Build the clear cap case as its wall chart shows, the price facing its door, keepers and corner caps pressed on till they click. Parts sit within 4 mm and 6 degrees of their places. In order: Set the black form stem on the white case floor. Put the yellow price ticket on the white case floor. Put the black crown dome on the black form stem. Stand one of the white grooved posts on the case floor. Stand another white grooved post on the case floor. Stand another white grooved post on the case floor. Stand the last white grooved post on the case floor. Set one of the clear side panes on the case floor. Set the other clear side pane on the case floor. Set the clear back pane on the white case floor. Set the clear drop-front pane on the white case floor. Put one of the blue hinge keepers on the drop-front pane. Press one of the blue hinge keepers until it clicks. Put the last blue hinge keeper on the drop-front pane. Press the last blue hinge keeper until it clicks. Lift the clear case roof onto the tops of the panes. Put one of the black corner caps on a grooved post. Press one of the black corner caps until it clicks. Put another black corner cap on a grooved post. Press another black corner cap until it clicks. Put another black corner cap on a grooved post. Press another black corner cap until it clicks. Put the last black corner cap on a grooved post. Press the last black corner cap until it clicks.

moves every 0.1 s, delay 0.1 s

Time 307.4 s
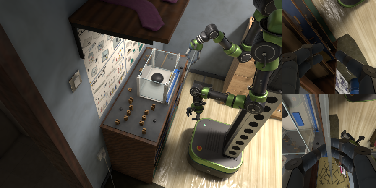C549 R589740539482591463593504465000t500491645i512508647m488508646e685740561 L593813475485599505550512414022t500521645i512481646m488481646e667737447

hold
hold
R498506503500499500500 L499503499501491501500t500498500m500501500
R492514504 L496507497503482501500t500492498i500505499m500506499
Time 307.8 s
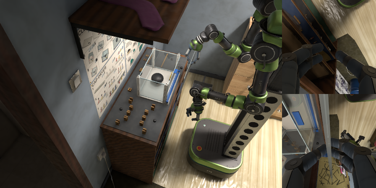C549 R589740539482591463593504465000t500491645i512508647m488508646e685740561 L593813475485599505550512414022t500521645i512481646m488481646e667737447

R487523506501498499500 L492511494505472501500t500498500i500501500m500502500
R484527508501498499500 L490512493505466501500t500492497i500507498m500507498
R483529509501497499500 L489513493505461501500t500502501i500500501m500499501
R484530509500497499500 L489513493504460500500
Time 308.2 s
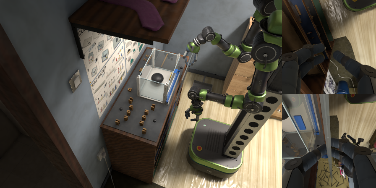C549 R585747541484592463594503466000t500491645i512508647m488508646e685740561 L591816474482598505571516431014t500516644i512484646m488485646e665738450

R486526508500498499500 L488513493504459499500
R489521507500498499500 L487512493503459498500
R494512504 L487511494502459497500m500499500
R498505502 L486509495502460495500
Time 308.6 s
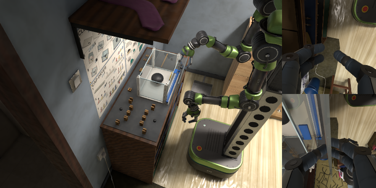C549 R580757544487592463595501469000t500491645i512508647m488508646e683740561 L586821471481598500594518472016t500517645i512484647m488484647e660739454

L485508497502460494500
L484506498501460493500
L484503500500460491500
L483500501500461489500
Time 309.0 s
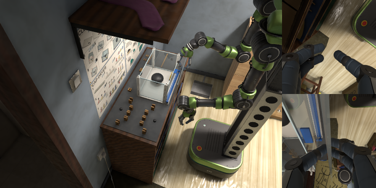C549 R579759544488592463595501470000t500491645i512508647m488508646e683740561 L581824470489599495597512519017t500518645i512484647m488483647e652740457

L482496503500461487500
L481493505500462486500
L480488507500462484500
L480485509500463483500
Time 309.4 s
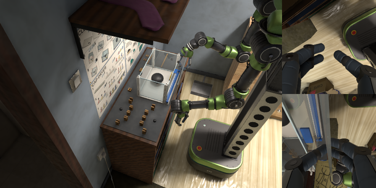C549 R579759544488592463595501470000t500491645i512508647m488508646e683740561 L574823471508599494576498565017t500518645i512484647m488483647e636739458

L480480510500464481500
L481477511500465479500
L481473511501466477500
L481471512502467476500
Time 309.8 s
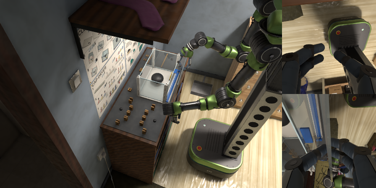C549 R579759544488592463595501470000t500491645i512508647m488508646e683740561 L569818474529596501546486588017t500518645i512484647m488483647e626737458

L481469512503468475500
L482468513503469474500
L484467513504469474500
L485466514504470473500
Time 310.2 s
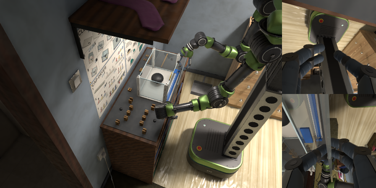C549 R579759544488592463595501470000t500491645i512508647m488508646e683740561 L562808478552584519504476597017t500518645i512484647m488483647e614734456

L486466516504470473500
L487466518505470472500
L488467520505471472500
L489468521505472472500
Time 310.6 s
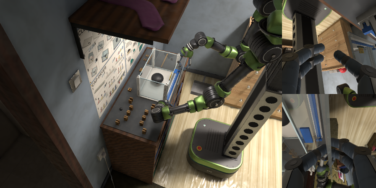C549 R579759544488592463595501470000t500491645i512508647m488508646e683740561 L557796484564563543463477590017t500518645i512484647m488483647e607731453

L491472520505476475500
L493477517504481479500
Rt500521489i500479489 L496485511503488487500
hold
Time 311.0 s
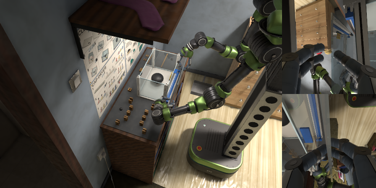C549 R579759544488592463595501470000t500491645i512508647m488508646e683740561 L553785492564539566432489572017t500518645i512484647m488483647e609732453

hold
hold
hold
hold
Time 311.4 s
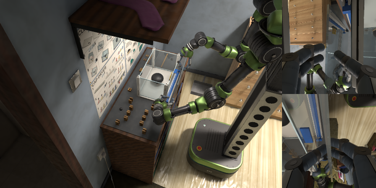C549 R579759544488592463595501470000t500491645i512508647m488508646e683740561 L553784493563536569429490570017t500518645i512484647m488483647e609732452

hold
R501499500 L502499500
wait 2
L502499500
hold
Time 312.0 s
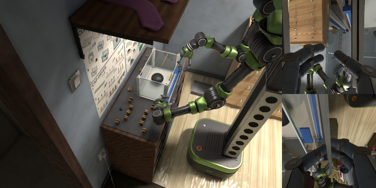C549 R579759544488592463595501470000t500491645i512508647m488508646e683740561 L553784493563536569429490570017t500518645i512484647m488483647e609732452

hold
R496501502500501501500
R492505503500502501500
R489508504
R489508504499502501500
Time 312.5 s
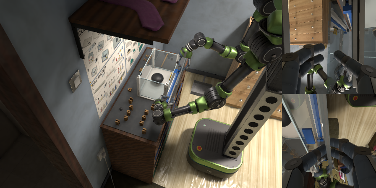C549 R577761544487592463595501469000t500491645i512508647m488508646e682740561 L553784493563536569429490570017t500518645i512484647m488483647e610732453

R492507503
R497506502
R502505500501501502500
R506504499501501503500
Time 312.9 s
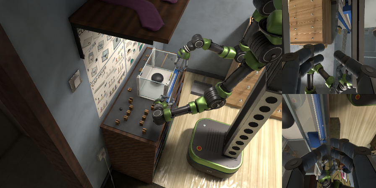C549 R574764545485592463595502467000t500491645i512508647m488508646e682740561 L553784493563536569429490570017t500518645i512484647m488483647e610732452

R511503497502500505500
R516503495503500507500
R519503493504500509500
R520504493504500509500
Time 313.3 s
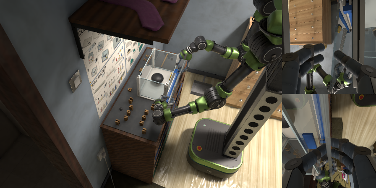C549 R577765544480591465594508467000t500491645i512508646m488508646e686740561 L553784493563536569429490570017t500518645i512484647m488483647e610732453

R520504493504500509500
R518504494503500509500
R513503496
hold
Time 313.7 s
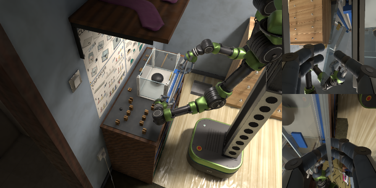C549 R583766542470590469593520468000t500491645i512508646m488508646e698739562 L553784493563536569429490570017t500518645i512484647m488483647e609732452

hold
hold
hold
L506503506
L511507512501501501500
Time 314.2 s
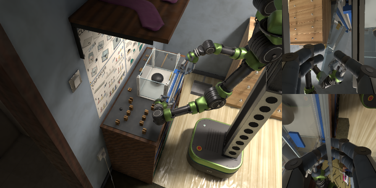C549 R584766541469590469592521468000t500491645i512508646m488508646e701739562 L553784493563536569429490570017t500518645i512484647m488483647e610732453

L515509516
L515508515
L514507514
L512506512
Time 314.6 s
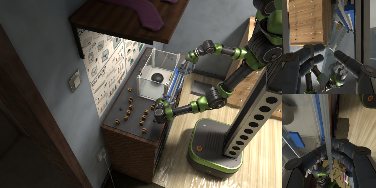C549 R584766541469590469592521468000t500491645i512508646m488508646e701739563 L557787497563536568430489571017t500518645i512484647m488483647e612733454

L511505511
L510505510
L508504508
hold
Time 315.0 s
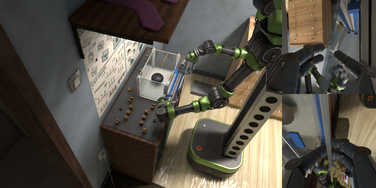C549 R584766541469590469592521468000t500491645i512508646m488508646e701739563 L560789501563536568430489571017t500518645i512484647m488483647e616734455

hold
hold
L501499500t500496500i500504500m500505500
Li500505500
Lt500495500i500505500m500505500
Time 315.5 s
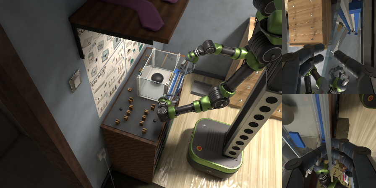C549 R584766541469590469592521468000t500491645i512508646m488508646e701739562 L561790502563536569430489570016t500517645i512484647m488484647e616735456

Lt500495500i500505500m500506500
Lt500495500i500505500m500505500
Lt500500501i500505500m500506500
Lt500499500i500501500m500501500
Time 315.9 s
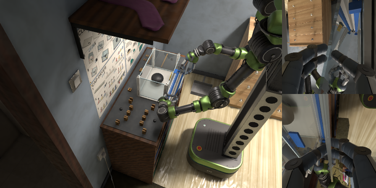C549 R584766541469590469592521468000t500491645i512508646m488508646e701739563 L561790502563536569430489570005t500512646i512490647m488490647e616735456

Lt500490495i500507496m500508496
Lt500480490i500514493m500514493
Lt500475485i500519490m500520489
Lt500476487m500519490
Lt500478488
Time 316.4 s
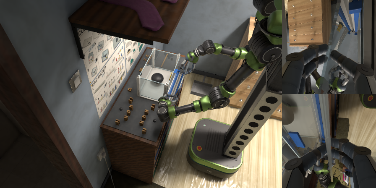C549 R584766541469590469592521468000t500491645i512508646m488508646e701739563 L561790502563536569430489570001t500509644i512491646m488492647e616735456

hold
hold
R501498500
hold
hold
hold
R502498500
hold
hold
Ri500478488m500481490
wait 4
R501499500t500517492i500482491m500484492
Rt500507497i500493497m500494497 Lt500479489i500519490m500520489
Rt500499500i500501500m500501500
Rt500498500i500502500m500502500
Rt500497500i500503500m500503500
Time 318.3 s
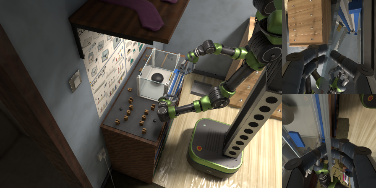C549 R584766541469590469592521468002t500490645i512509647m488509647e701739563 L561790502563536569430489570001t500509644i512491646m488492646e617735456

Rt500496500i500504500m500504500
Rt500493500i500507500m500507500
Rt500495500
Ri500504500m500504500
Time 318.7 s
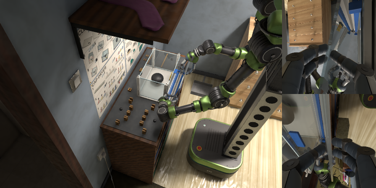C549 R584766541469590469592521468013t500484645i512514647m488514647e701739563 L561790502563536569430489570001t500509644i512491646m488492646e617735456

hold
R502499500
R504493503
R507484507499501500500
R509475512494506498500
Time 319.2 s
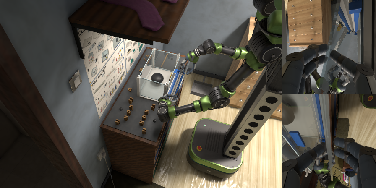C549 R584764542469590469592521468018t500482645i512517647m488517647e701739563 L561790502563536569430489570001t500509644i512491646m488492646e617735456

R509470515487514495500
R505472518477525491500
R500477520469534488500
R496483522464539486500
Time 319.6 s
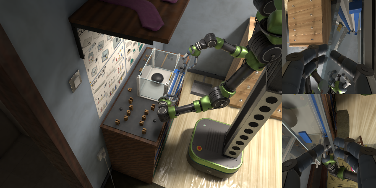C549 R586755548467584457583503444018t500482645i512517647m488517647e700739561 L561790502563536569430489570001t500509644i512491646m488492646e617735456

R493487524463542485500
R491490526463542485500
R490493526463543485500
R490495527463543484500
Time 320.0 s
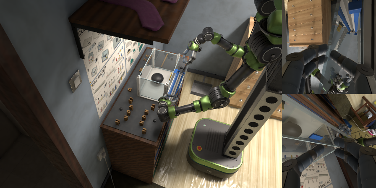C549 R583751554458570443550466421018t500482645i512517647m488517647e695739559 L561790502563536569430489570001t500509644i512491646m488492646e617735456

R490498527463542483500
R489499528463542483500
R489501527463542483500 Lt500480490i500520490m500521489
R488502527463543483500
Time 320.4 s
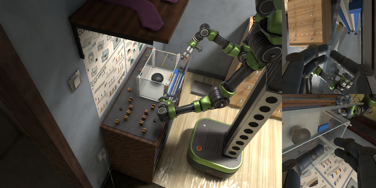C549 R579750563440554441501427432018t500482645i512517647m488517647e689740560 L561790502563536569430489570001t500509644i512491646m488492646e617735456

R489502526463543483500
R489501525463543483500
R490500525464543483500
R491499525465543483500
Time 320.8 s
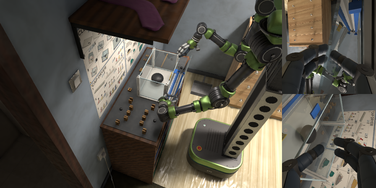C549 R574750572423545454461411478018t500482645i512517647m488517647e685740561 L561790502563536569430489570001t500509644i512491646m488492646e617735456

R492499526465543483500
R493499526465543482500
R494499527465544482500
R495499528464543480500
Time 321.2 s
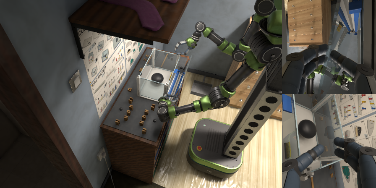C549 R571750581415548477447424538018t500482645i512517647m488517647e681740563 L561790502563536569430489570001t500509644i512491646m488492646e617735456

R497501529464542479500
R499503530464540477500
R501506531464539475500
R504509530463537473500
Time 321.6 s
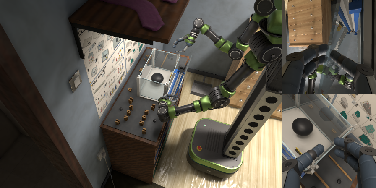C549 R569751592423563495463462585018t500482645i512517647m488517647e676739567 L561790502563536569430489570001t500509644i512491646m488492646e617735456

R507512529463536471500
R511515526463534469500
R514517523463532467500
R517520518463530466500
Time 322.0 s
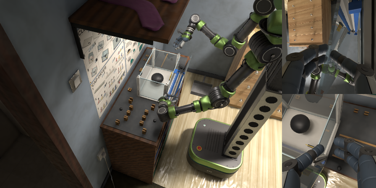C549 R572756601446584490498510599018t500482645i512517647m488517647e668737574 L561790502563536569430489570001t500509644i512491646m488492646e617735456

R519523514463528464500
R521525509463527463500
R523527504463526462500
R523529499463525462500
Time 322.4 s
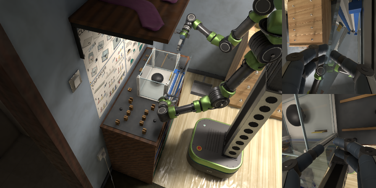C549 R579764605477591464541542581018t500482645i512517647m488517647e663734582 L561790502563536569430489570001t500509644i512491646m488492646e617735456

R523530495463525462500
R523531491464525462500
R522532488464525462500
R520531487466523464500
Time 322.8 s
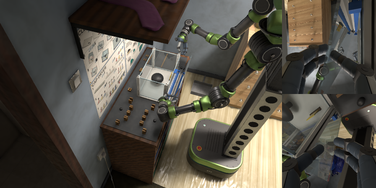C549 R588776603501569428583539539018t500482645i512517647m488517647e661732588 L561790502563536569430489570001t500509644i512491646m488492646e617735456

R517528486468521468500
R514523488474518474500
R511518490481514480500
R507510494489508488500
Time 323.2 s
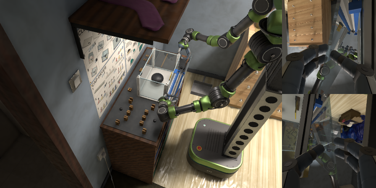C549 R592783599502543410598518511018t500482645i512517647m488517647e661732590 L561790502563536569430489570001t500509644i512491646m488492646e617735456

hold
hold
hold
R501504491
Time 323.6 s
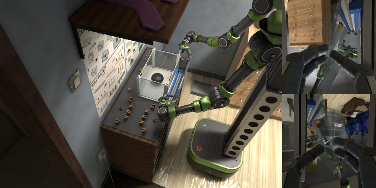C549 R593785598501536407599511505018t500482645i512517647m488517647e662732590 L561790502563536569430489570001t500509644i512492646m488492646e617735456

R501507483
R502509478500501501500
R502508479 Lt500481491m500521488
R502507481
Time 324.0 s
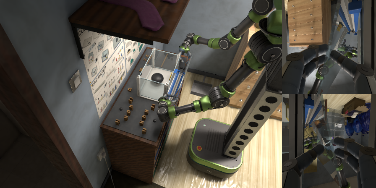C549 R593787592500537407599512505018t500482645i512517647m488517647e664734586 L561790502563536569430489570001t500509644i512492646m488492646e617735456

R501506483
R501506484
R501505486
R501503490
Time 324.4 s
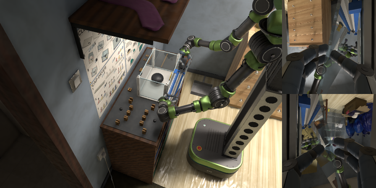C549 R593789587500537407599512505018t500482645i512517647m488517647e665735583 L561790502563536569430489570001t500510644i512492646m488492646e617735456

hold
hold
hold
Rt500503500i500495500m500496500
Rt500504500i500494500m500495500
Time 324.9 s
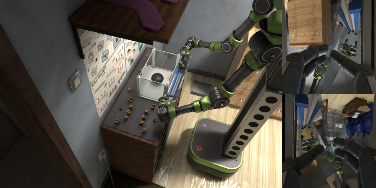C549 R594790585500537407599512505018t500482645i512517647m488517647e666735582 L561790502563536569430489570001t500510644i512492646m488492646e617735456

Rt500504500m500495500
Rt500504501i500494500m500495500
Rt500504501i500494500m500495500
Rt500505500i500494500m500495500
